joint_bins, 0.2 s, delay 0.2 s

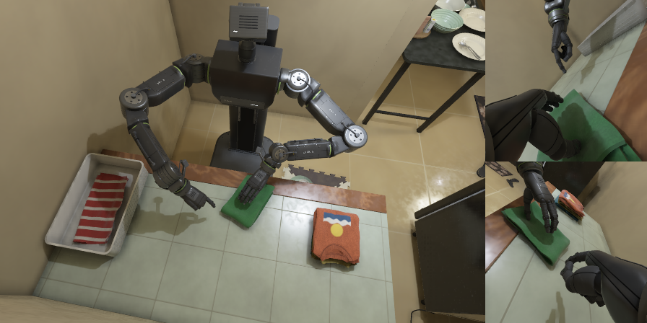R joints 102 33 -106 80 122 -52 -35, 582 -75 942, -1 -3 -100, 31 95 -3, 0, tips 28 66 79, 24 92 102, 4 34 54, -9 31 50, -19 31 46. L joints 68 58 -82 132 27 -52 60, 483 97 894, 29 -17 -94, -81 47 -34, 72, tips 12 -15 104, 18 -98 100, 3 -101 103, -11 -99 99, -26 -92 83. Torso joints 645. Base. Camera 880 122 1909, -46 -7 -89, -18 98 2

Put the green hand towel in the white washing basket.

127 127 128 127 128 128 127 0 128 128 128 128 128 128 128 128 128 128 128 128 128 128 128 128 128 128 127 128 129 128 239 128 128 128 128 128 128 128 128 128 128 128 128 128 128 128 128 127 128 128
